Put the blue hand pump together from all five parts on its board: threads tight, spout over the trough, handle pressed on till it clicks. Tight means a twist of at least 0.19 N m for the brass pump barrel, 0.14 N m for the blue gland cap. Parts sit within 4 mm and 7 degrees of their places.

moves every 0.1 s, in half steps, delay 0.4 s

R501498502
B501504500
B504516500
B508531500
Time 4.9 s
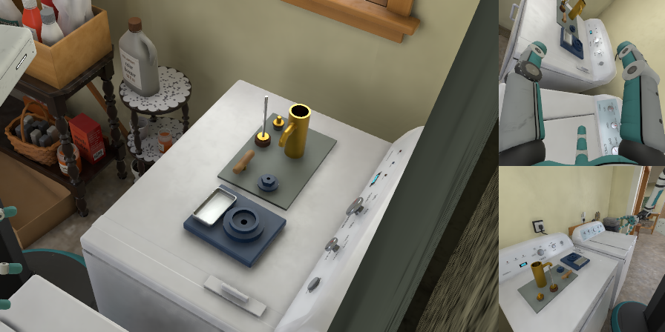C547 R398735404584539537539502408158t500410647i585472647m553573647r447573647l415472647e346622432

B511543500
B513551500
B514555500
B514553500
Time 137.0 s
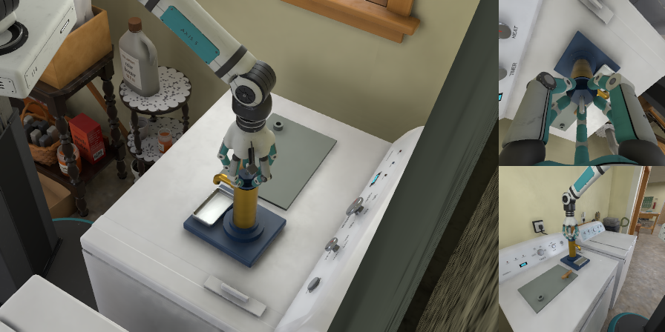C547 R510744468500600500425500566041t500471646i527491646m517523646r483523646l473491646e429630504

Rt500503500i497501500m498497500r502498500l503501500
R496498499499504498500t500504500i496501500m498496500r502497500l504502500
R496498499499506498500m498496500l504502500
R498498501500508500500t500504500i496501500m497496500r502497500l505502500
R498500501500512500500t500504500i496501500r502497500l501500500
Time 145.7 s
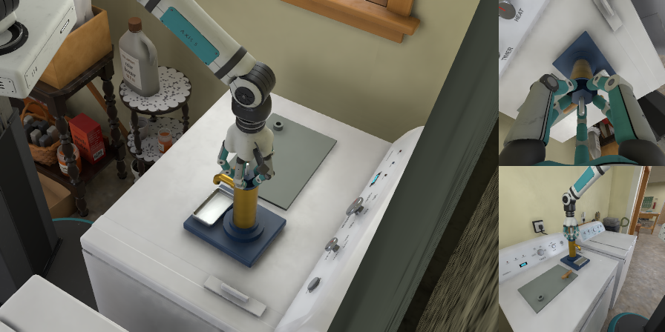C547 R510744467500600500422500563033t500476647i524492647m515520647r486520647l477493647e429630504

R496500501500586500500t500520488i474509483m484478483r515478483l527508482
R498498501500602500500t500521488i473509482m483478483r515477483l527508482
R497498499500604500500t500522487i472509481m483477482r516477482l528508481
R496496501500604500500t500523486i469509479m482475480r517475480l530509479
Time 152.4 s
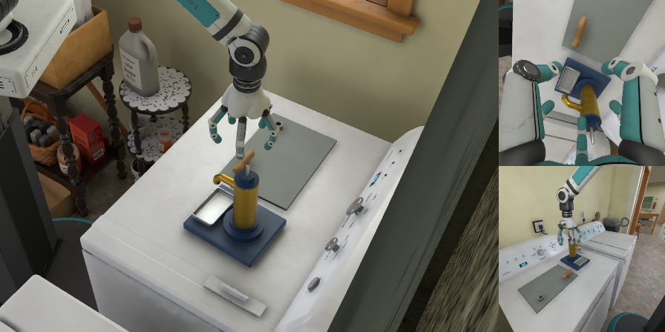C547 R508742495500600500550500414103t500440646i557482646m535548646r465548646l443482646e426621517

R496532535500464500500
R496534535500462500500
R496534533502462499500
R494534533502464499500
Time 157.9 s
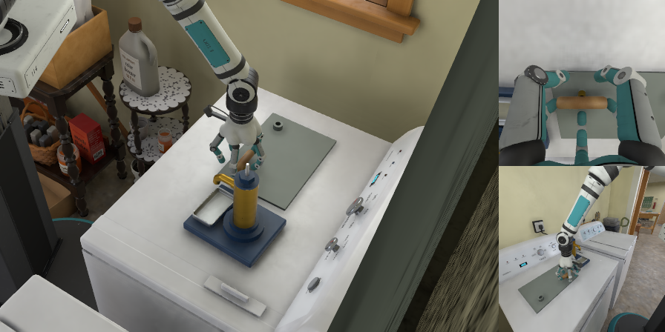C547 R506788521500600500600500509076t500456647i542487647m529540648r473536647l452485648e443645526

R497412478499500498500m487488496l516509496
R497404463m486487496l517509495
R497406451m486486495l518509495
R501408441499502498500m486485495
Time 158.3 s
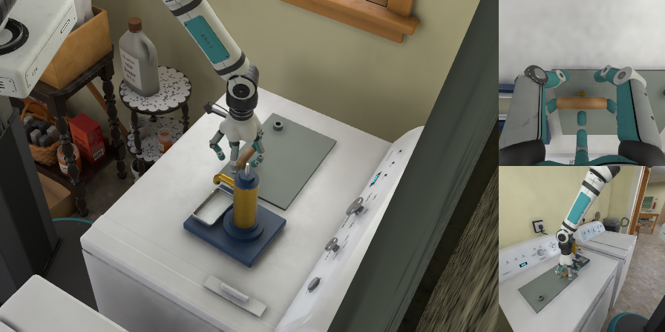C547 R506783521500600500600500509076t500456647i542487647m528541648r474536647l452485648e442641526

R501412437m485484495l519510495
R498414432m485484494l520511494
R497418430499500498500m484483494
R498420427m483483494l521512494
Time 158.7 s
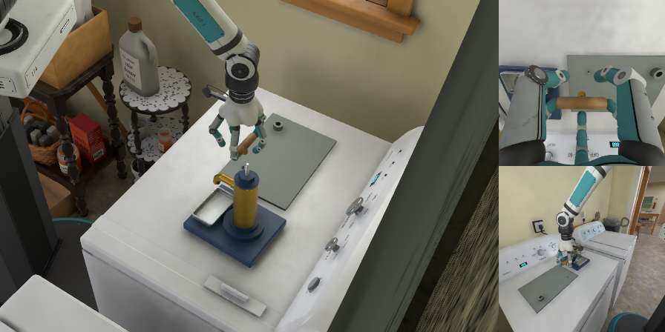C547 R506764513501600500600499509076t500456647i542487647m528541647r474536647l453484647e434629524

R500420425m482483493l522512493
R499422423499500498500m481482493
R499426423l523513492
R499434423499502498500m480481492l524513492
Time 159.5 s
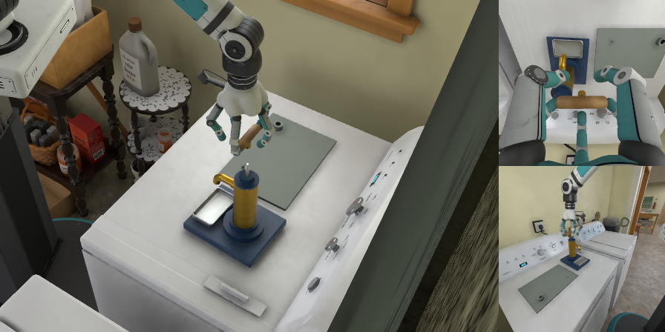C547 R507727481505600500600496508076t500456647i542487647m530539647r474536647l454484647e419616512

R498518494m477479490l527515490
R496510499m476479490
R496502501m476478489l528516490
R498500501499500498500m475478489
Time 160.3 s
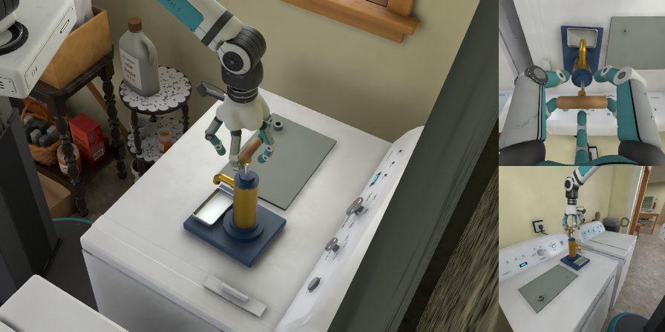C547 R507726469505600499600495507076t500456647i542487647m530539647r474536647l454484647e420619508

Rm472476487l532518488
Rm472475487l532518487
Rm471475486l533519487
Rl533519486
R496498501m470474485l534519486
hold
Rm470473485l535520485
Rm469472484l536520485
Rl536520484
R498498501501502504500m468472483l537521484
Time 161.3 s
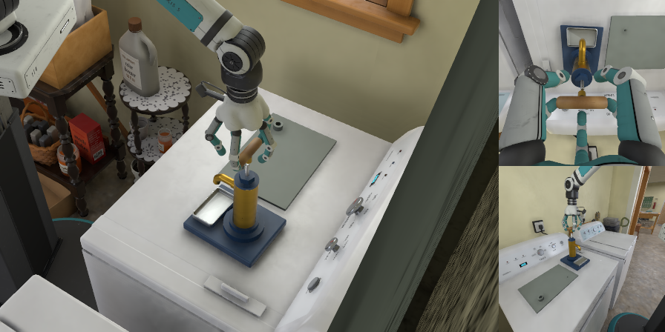C547 R507726469505600499600495507076t500456647i542487647m529539647r474536647l454484647e420619508

R499500503500508508500
R501504504500508508500
R499508503l537521483
R498510501
R496510501
R498508501l537522483
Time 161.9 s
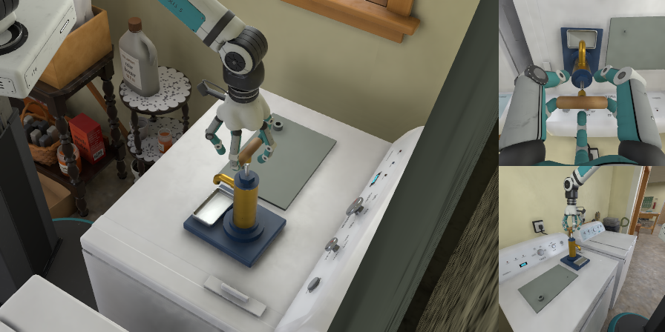C547 R507726469501600499600499504076t500456647i542487647m529539647r474536647l454484647e422621507

R498506501
R498506501
R497506499m467472483
R497508499
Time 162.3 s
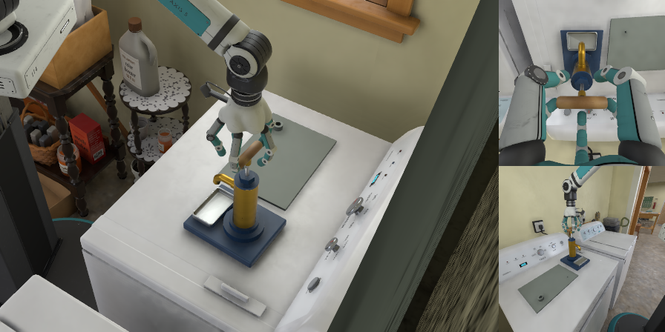C547 R507729470500600500600500503076t500456647i542487647m529539647r474536647l454484647e423622507

R497508499
R498506501
R498506501l537523483
R496508501
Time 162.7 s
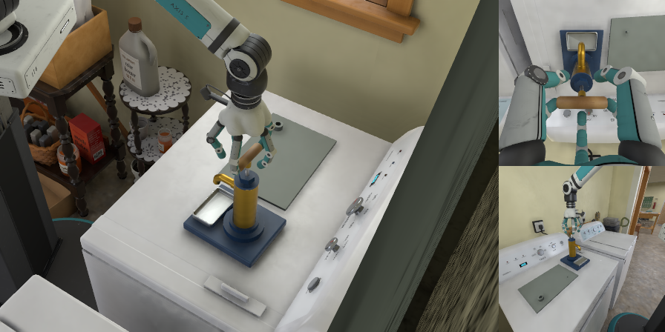C547 R507731470500600500600500503076t500456647i542487647m529539647r474536647l454484647e423623507

R496508501
hold
hold
Rt500481500i514496500m492495498r491512500l507507498
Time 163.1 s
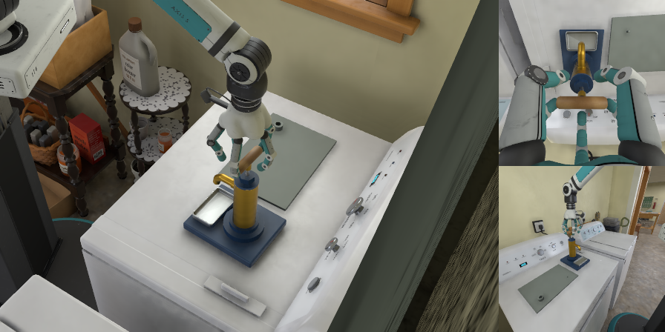C547 R507732470501600500600499503076t500456647i542487647m529540647r474536647l454484647e424623507

Ri514495501m510514501l484495501
Ri514495500r492512500
Ri509497500m511514500r495507500l484494500
Ri506498499m506508498l490496498
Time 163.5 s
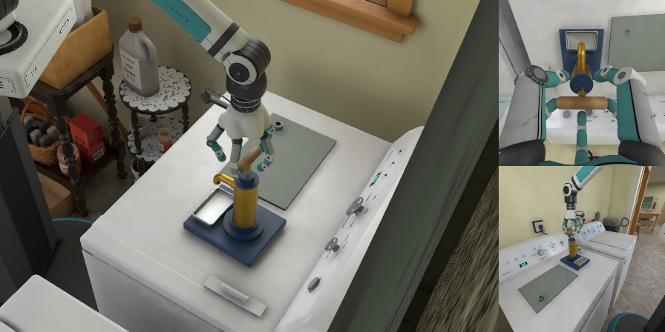C547 R507732470501600499600499503080t500452647i544486647m529540647r472538647l454484647e424623507

R496498499m501501499l498500499
Rm498497499l502501499
Rl504502500
hold
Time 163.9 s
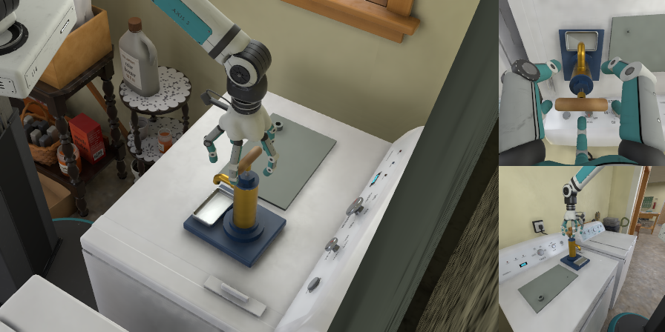C547 R507734470500600500600500503110t500437647i558481647m539553648r464550647l438479648e424623507

hold
R498476501t500497500i502499500m501501500r498502499l498500500
R498454501t500494500i506498500m503504500r496505499l495498500
R496446501498500492500t500491500i509497500m505507500r494508500l492497500
R496448499493500485500l493498500
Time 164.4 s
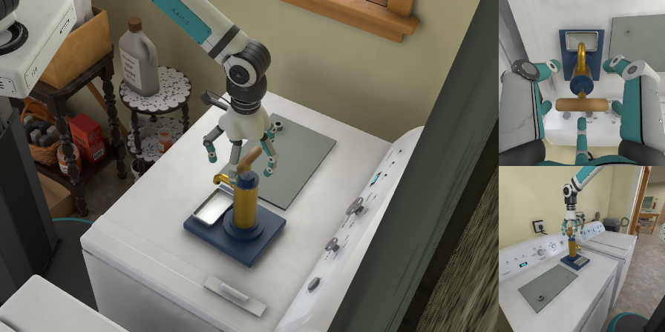C547 R507734470500600500600500503110t500437647i560480646m537552646r463551647l439480647e424623507

R494452500488500476500m503504500
R492456502486500469500
R493456504485500467500t500499500
R492456502485500465500
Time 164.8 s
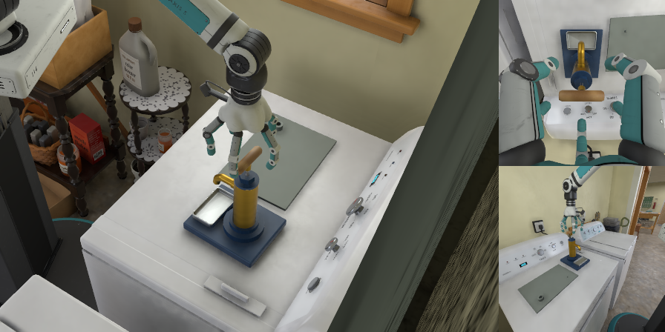C547 R507726470503600499600497503120t500431647i565479647m540555646r460555647l435479647e421620508

R490458503485500465500
R490458503485500465500
R490458503483500466500
R489458504483500466500
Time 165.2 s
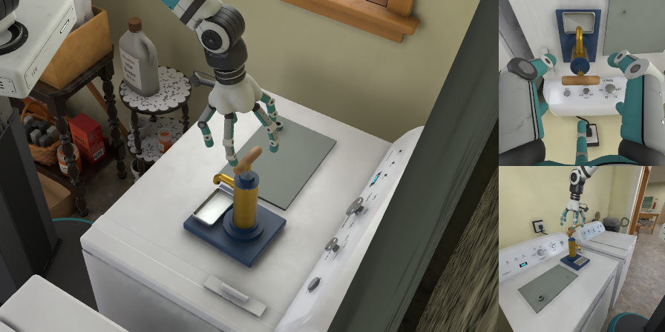C547 R507715470526596488596474505129t500427647i569477647m543559647r457559647l431478647e406607515

R489458504485500465500
R489462504486500469500
R492476502492500480500
hold
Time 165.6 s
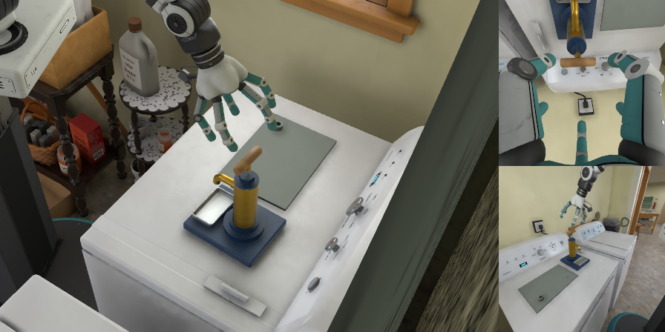C547 R506706470550583477586451509130t500427647i569477647m543559647r457559647l431478647e394600520

hold
R497500497
hold
R496498499
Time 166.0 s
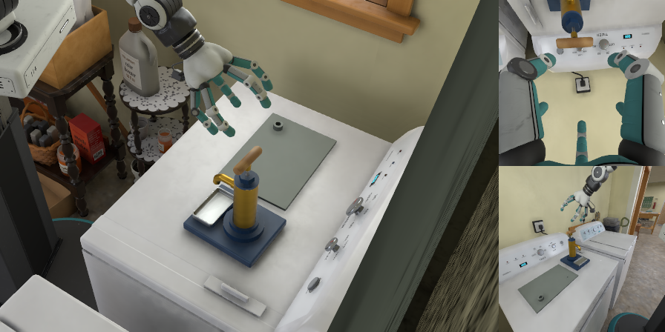C547 R505700471565571471576436514130t500427647i569477647m543559647r457559647l431478647e388597523

hold
hold
hold
hold
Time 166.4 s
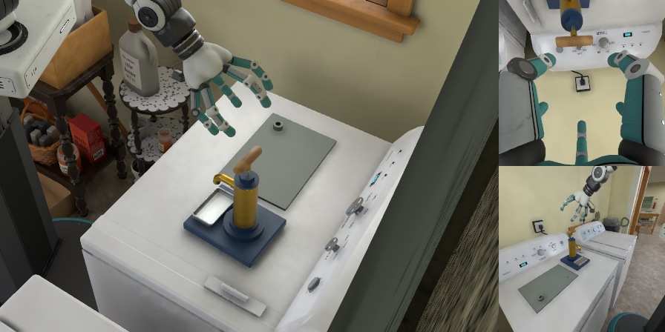C547 R505700471565570471576436514130t500427647i569477647m543559647r457559647l431478647e388597523

hold
hold
hold
hold
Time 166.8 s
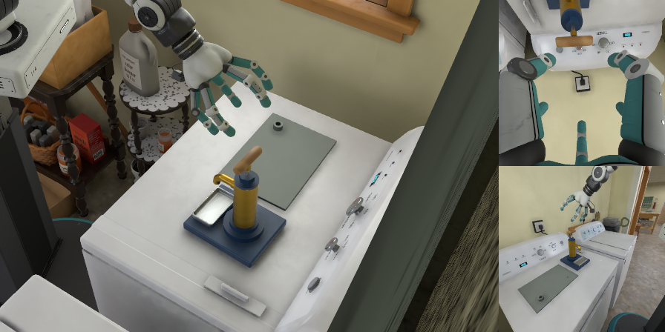C547 R505700471565570471576436514130t500427647i569477647m543559647r457559647l431478647e388597523

hold
hold
hold
hold
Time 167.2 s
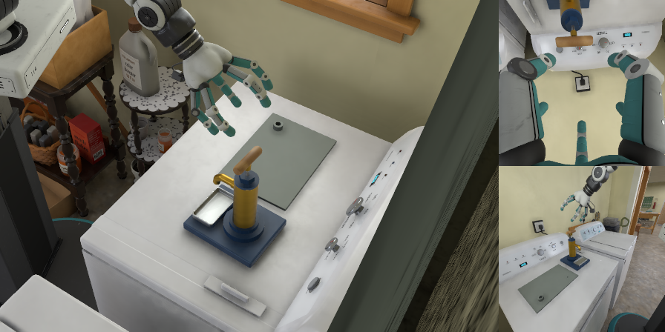C547 R505700471565570471576436514130t500427647i569477647m543559647r457559647l431478647e388597523

done
